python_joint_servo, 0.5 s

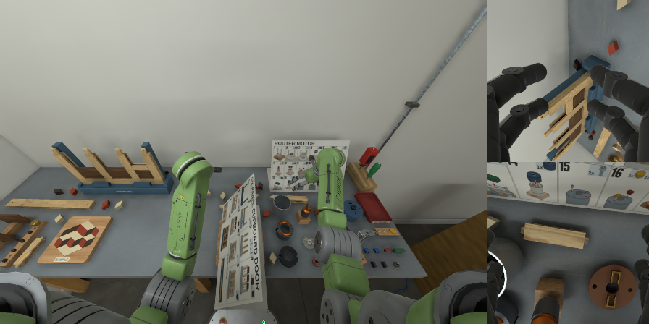R joints 15 11 48 46 41 -110 104, 635 -323 149, 27 2 -96, 13 -99 2, 126, tips 18 -74 147, 18 74 147, -18 74 147, -18 -74 147. L joints -14 -19 66 94 15 -123 47, 553 196 352, 66 31 -68, -73 5 -68, 38, tips 18 27 147, 18 -27 146, -18 -27 146, -18 27 147. Torso joints 837. Base. Head 0 45. Camera 115 -1 827, 71 0 -71, 0 -100 0
right.servo_j([0.263, 0.200, 0.844, 0.798, 0.711, -1.919, 1.807])
right.gripper.move(0.126)
right.move_thumb(0.018, -0.074, 0.147)
right.move_index(0.018, 0.074, 0.147)
right.move_middle(-0.018, 0.074, 0.147)
right.move_ring(-0.018, -0.074, 0.147)
left.servo_j([-0.251, -0.340, 1.144, 1.640, 0.259, -2.151, 0.816])
left.gripper.move(0.038)
left.move_thumb(0.018, 0.027, 0.147)
left.move_index(0.018, -0.027, 0.146)
left.move_middle(-0.018, -0.027, 0.146)
left.move_ring(-0.018, 0.027, 0.147)
torso.move(0.837)
base.move(0.000, 0.000, 0.000)
head.move(-0.001, 0.785)

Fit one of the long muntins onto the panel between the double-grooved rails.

right.servo_j([0.195, 0.366, 0.621, 0.623, 0.535, -1.675, 1.941])
right.move_ring(-0.018, -0.073, 0.147)
left.servo_j([-0.252, -0.342, 1.145, 1.643, 0.260, -2.153, 0.817])
left.move_middle(-0.018, -0.026, 0.146)
